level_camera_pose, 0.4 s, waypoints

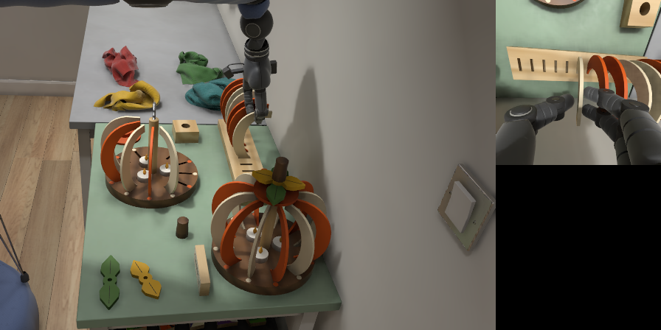R 112 648 1186, 15 98 16, -21 -13 97, 12, tips 0 -18 176, 15 16 178, -15 17 177. Base. Camera 830, 8 57 82, 99 -13 0
R528662547515598516479487597012t500500500i500500500m500500500 B500500500

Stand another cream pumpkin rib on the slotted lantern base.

R528662547515598516479487597003t500506501i500499500m500494501
